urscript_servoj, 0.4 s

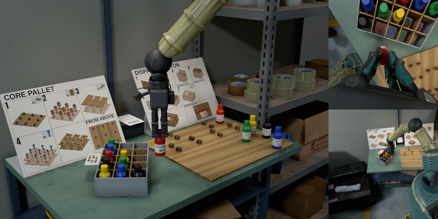R joints 133 -6 9 92 -4 -42 -8, 805 -89 174, -1 0 -100, 36 -93 0, 20. Torso joints 731. Base. Camera 368 1042 670, 33 -88 -33, -94 -35 0
servoj([2.3193, -0.0997, 0.1536, 1.5994, -0.0657, -0.7309, -0.1429])
rq_move(210)
set_torso([0.731])
set_base([0.000, 0.000, 0.0000])

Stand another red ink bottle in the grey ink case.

servoj([2.2306, -0.1628, 0.1728, 1.4052, -0.0469, -0.8222, -0.1036])
rq_move(222)
set_base([0.000, 0.000, 0.0002])
